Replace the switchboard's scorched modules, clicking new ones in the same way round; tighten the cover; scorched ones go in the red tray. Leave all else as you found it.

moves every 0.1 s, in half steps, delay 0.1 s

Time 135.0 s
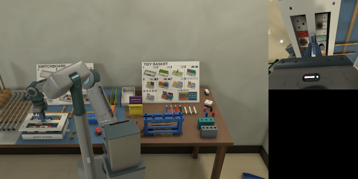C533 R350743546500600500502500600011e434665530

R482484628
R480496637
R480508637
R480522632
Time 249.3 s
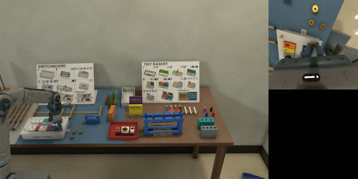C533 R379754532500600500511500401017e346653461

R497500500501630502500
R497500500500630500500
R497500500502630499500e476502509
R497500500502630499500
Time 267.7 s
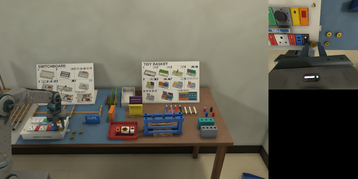C533 R378753531500600500596500529032e352653459

R497500500500370500500
R502500499500372500500
R502502499500372500500
R500504500499370498500e510500500
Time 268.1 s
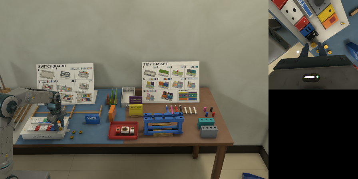C533 R378754531500600500537500593032e355653457

R500504500499370498500
R500502500500370500500
R500500500498386501468
R500500500500468500500
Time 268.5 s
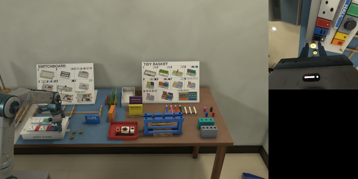C533 R378754531500600500453500589023e358653457

R500500500500562500500
R500500500502618499500
R500500500501630502500e478500505
R500500500501630502500
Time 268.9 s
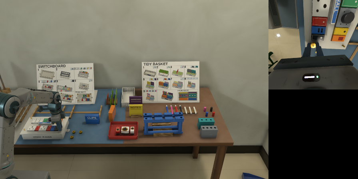C533 R378754532500600500511500599017e356653458

R500500500500630500500
R499500498500630500500
R499500498500630500500
R499500498500630500500
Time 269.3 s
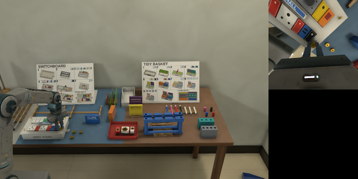C533 R378754532500600500584500554017e353653459

R499500498502630499500
R499500498502630499500e479500506
R499500498500630500500
R499500498500630500500
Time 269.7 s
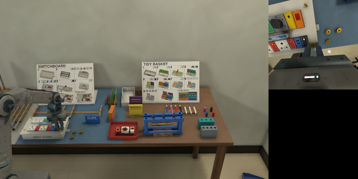C533 R378754532500600500595500468017e349653460

R499500498500630500500
R499500498500630500500
R499500498500630500500e478502508
R499500498500630500500
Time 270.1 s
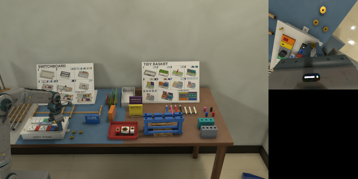C533 R378754532500600500534500406017e346653461

R499500498502630499500
R499500498502630499500
R497500500501630502500
R497500500501630502500e475504510
